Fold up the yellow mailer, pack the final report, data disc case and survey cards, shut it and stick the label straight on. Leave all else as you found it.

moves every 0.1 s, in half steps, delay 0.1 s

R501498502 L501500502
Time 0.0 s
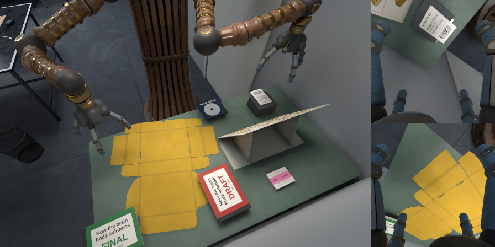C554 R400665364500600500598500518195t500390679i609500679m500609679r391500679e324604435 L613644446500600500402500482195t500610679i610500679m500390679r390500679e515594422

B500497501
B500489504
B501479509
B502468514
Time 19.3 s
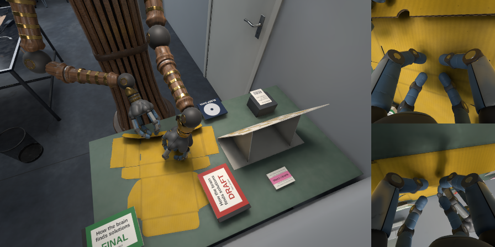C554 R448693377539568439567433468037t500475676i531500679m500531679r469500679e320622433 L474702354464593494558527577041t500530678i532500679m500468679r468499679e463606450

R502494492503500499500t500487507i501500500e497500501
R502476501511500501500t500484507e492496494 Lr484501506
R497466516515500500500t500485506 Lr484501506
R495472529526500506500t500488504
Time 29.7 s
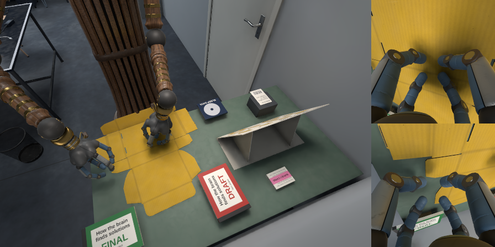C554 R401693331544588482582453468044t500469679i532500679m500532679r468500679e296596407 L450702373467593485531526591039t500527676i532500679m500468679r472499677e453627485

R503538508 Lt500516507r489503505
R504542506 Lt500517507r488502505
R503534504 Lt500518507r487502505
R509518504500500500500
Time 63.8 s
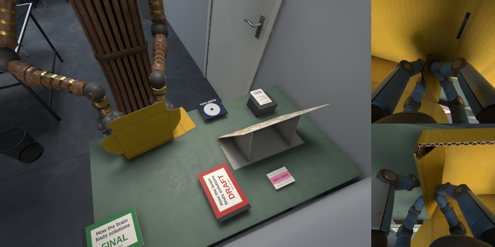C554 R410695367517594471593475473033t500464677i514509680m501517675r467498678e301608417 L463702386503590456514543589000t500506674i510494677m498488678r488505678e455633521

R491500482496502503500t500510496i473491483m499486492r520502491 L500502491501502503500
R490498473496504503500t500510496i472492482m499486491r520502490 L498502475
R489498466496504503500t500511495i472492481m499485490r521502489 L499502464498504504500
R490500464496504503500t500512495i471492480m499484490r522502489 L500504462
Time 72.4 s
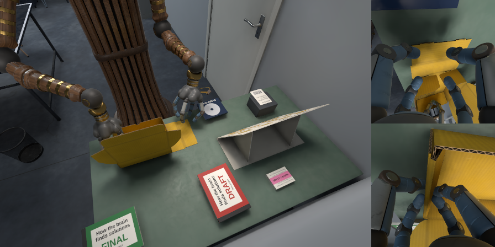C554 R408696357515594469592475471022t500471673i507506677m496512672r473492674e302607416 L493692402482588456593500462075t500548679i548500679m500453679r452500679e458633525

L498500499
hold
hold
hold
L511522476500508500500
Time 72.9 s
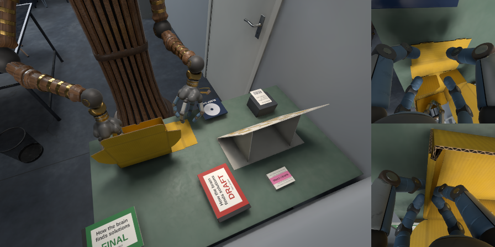C554 R408696357515594469592475471022t500471673i507506677m496512672r473492674e302607416 L493692402482588456593500462075t500548679i548500679m500453679r452500679e458633525

L520542456500514500500
L514544465
L503532488
L493518501
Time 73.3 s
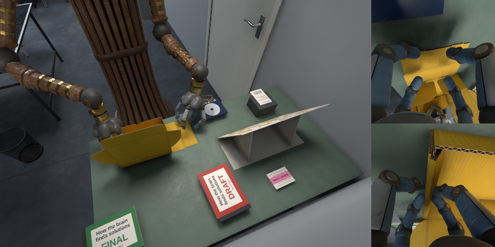C554 R408696357515594469592475471022t500471673i507506677m496512671r473492674e302607416 L495699395479588458590501456076t500548679i548500679m500453679r452500679e458633515

L483508499
L480504495i504498502
L479502493
L484496492
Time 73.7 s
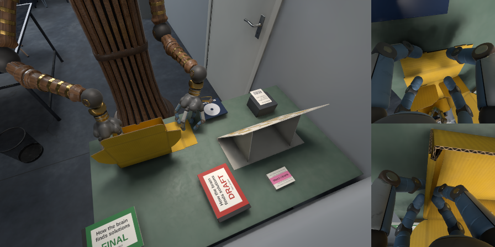C554 R408696357515594468593475471022t500471673i507506677m496512671r473492674e302607415 L494700395480589458590500456076t500548679i547505677m500453679r452500679e458633516

L487486494i501494502
L486474496
L484462497i495492500
L476448495i491491499
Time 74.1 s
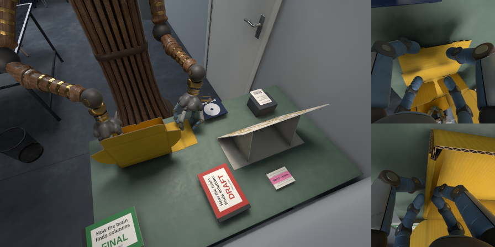C554 R408696357515594469593476471022t500471673i507506677m496512671r473492674e302607416 L492697394480589458590499456076t500548679i556507680m500453679r452500679e458633516

L464440492498500504500i488486498
L451438486i486484498
L442444482i485483497
L434454480i487487497
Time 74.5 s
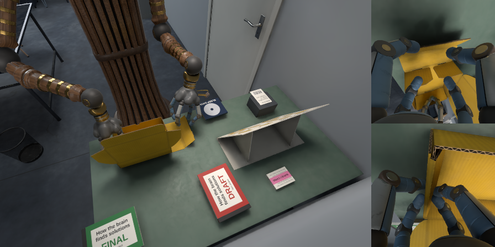C554 R408696357515594469593476471022t500471673i507506677m496512671r473492674e302607416 L487684392481589458590499456076t500548679i553506680m500453679r452500679e458633516

L444466483i492491497
L498492499500492504500i496494499
L556518517500484504500i498496499
L584544528498478504500i501496500
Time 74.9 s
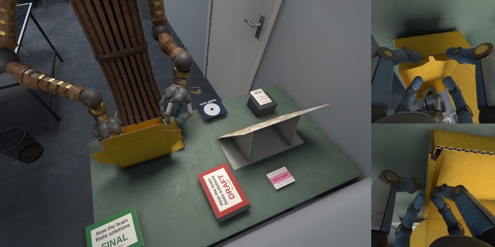C554 R407696357515594469592475471022t500471673i507506677m496512671r473492674e302607416 L479678389481588458591500458076t500548679i542493677m500453679r452500679e457633515

L583560525499474502500i502497500
L562570518499472502500i503499501
L539566511497474501500i504500501
L517540506497484501500i504502501
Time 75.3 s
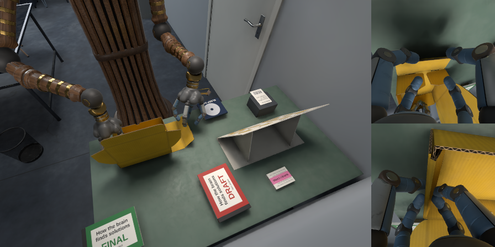C554 R408696357515594469592475471022t500471673i507506677m496512671r473492674e302607416 L495690394486588455597502475076t500548679i543491677m500453679r452500679e458633518

L503514504i504502501
L499502502498498499500i504503501
Li503503501
Li503504501
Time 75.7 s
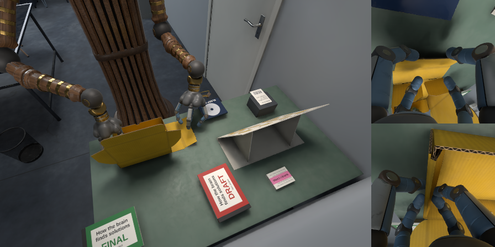C554 R408696357515594469592475471022t500471673i507506677m496512671r473492674e302607416 L498695395489587453598502482076t500548679i547495678m500453679r452500679e458633521

Li500504500
L497500501501508498500
L488500501502536496500
L483504503502552496500
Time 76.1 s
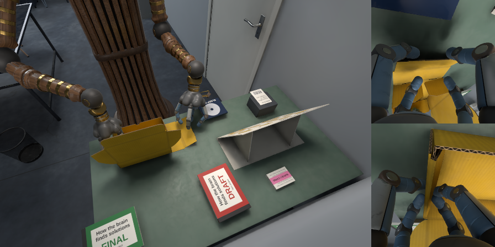C554 R408696357515594469592475471022t500471673i507506677m496512671r473492674e302607416 L498695395489587453598501479076t500548679i549500679m500453679r452500679e458633520

L488510501501534498500
L496518500
L499524502
L497524501500500500500
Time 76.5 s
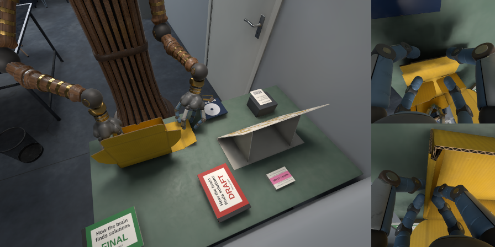C554 R408696357515594469592475471022t500471673i507506677m496512671r473492674e302607416 L495697395479588457590500456076t500548679i548500679m500453679r452500679e458633516

L490516498
L483508494
L481504493i504499502
L485500495i506498503
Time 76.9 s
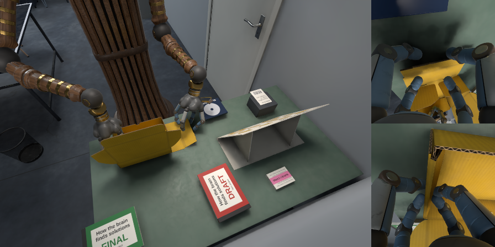C554 R408696357515594468592475471022t500471673i507506677m496512671r473492674e302607416 L493700395480588458590500456076t500548679i544502677m500453679r452500679e458633516

L492490498i506497503
L494480499i506497502
L494470499t500499500i503498501
L488460497i499500499
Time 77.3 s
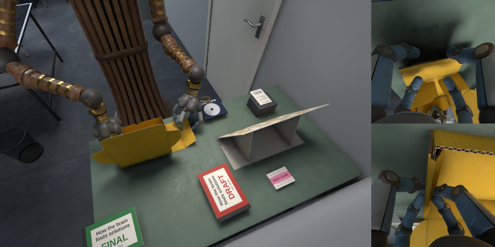C554 R408696357515594469593475471022t500471673i507506677m496512671r473492674e302607416 L491698394480588458590500456076t500549679i549499680m500453679r452500679e458633516

L480448495t500499500i498501499
L471440491
L462438487
L452444484i498500499
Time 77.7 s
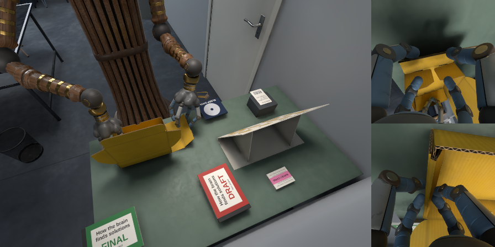C554 R408696357515594469592475471022t500471673i507506677m496512671r473492674e302607416 L487687392480588457590500456075t500548679i549500679m500453679r452500679e457633517

L443454480
L460468486
L514496502501492503500i497499499
L566524520501482503500
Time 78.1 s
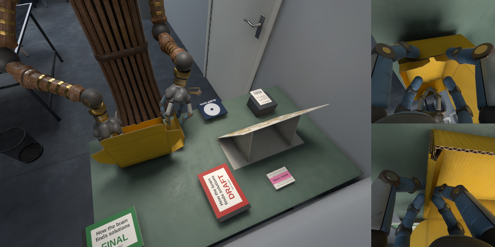C554 R408696357515594469592475471022t500471673i507506677m496512671r473492674e302607416 L477677389480588457590499456075t500547679i549501679m500453679r452500679e457633516

L587550527499478502500
L579564524499474502500i497499500
L558568518497472501500i498500500
L535560510497476501500i500500501
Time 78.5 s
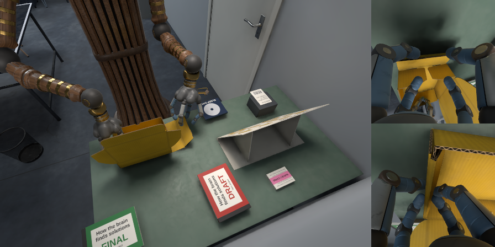C554 R408696357515594469592475471022t500471673i507506677m496512671r473492674e302607416 L493687393485588455596502471075t500547679i547500678m500453679r452500679e458633518

L515534505497486501500i501500500
hold
L499500502i501500500
hold
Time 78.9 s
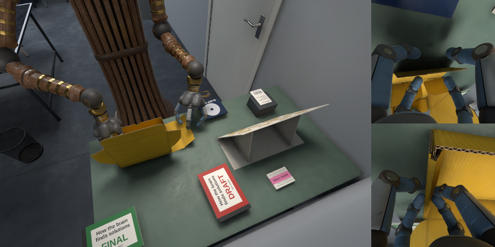C554 R407696357515594469592475471022t500471673i507506677m496512671r474492674e302607416 L497695394489587452598502482075t500547679i547500679m500453679r452500679e458633521

L496504498500494500500
L487514490499478502500
L478518485499464502500
L473504487496462503500
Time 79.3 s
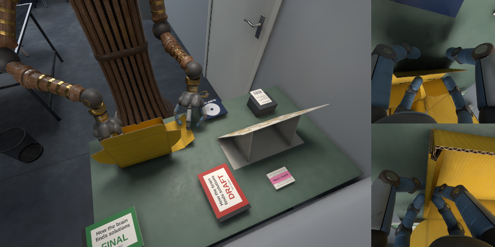C554 R408696357515594469593475471022t500471673i507506677m496512671r473492674e302607416 L496696393492587451599503489075t500547679i547500679m500453679r452500679e457633522

L471480491492464507500
L477450493492462518500
L479430493491460533500
L479432488489458557500
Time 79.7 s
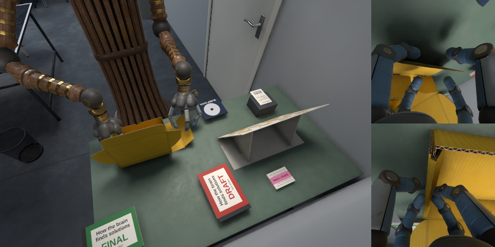C554 R407696357515594469592475471022t500471673i507506677m496512671r474492674e302607416 L491692391501585447598510518075t500547679i548500679m500453679r452500679e456633526

L479446484490456575500
L475468477497456587500i498495500r500505500
L469496468505456593500i497486500r499512501
L460522462511456594500i497481500r498519502
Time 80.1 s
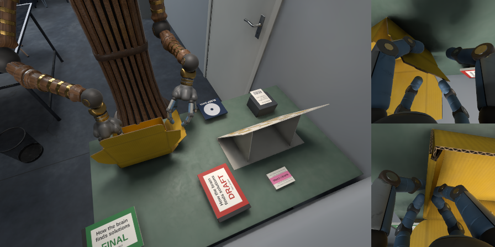C554 R408696357515594468592475471022t500471673i506506676m496512671r473492674e302607416 L485681387477576440572555542075t500547679i550515678m500453679r454482677e457633524

L455536459519456588500i496475501r497526503
Rt500513493i465494469m505474482r529511482 L449530458522462567500i501481501r499507500
L443518456524468544500i510476504m495518497r500501500
L443504456519476520500i521472507m492527495r500498500
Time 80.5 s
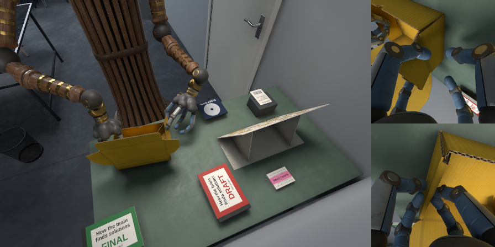C554 R407697356514594468593476470018t500473672i504506675m493511671r475488673e302607415 L476685380451561438518577561096t500547679i529516672m510431682r452502679e458633514

L445496461516484499500i533468511m487535494
L453502467519490482500i543463514m484540492
L460512472522490471500i552456515m481543490
L461520475521486459500i559452515m478546488
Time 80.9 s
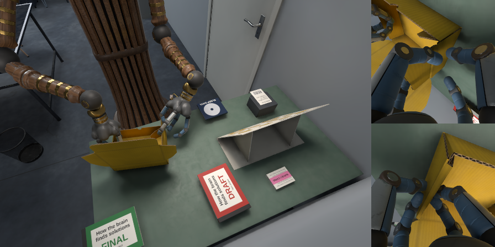C554 R405697355513594468593477470017t500473672i503505675m491510670r475486673e302606415 L469685376451568445517569570099t500547679i516525664m517429681r452500679e458632508

L461526475520482452500i565449513m474551486
L463536476519478449500i570446512m471554484
L466542478517474450500i575443510m467557482
L473544478512472455500i577443511m463556482
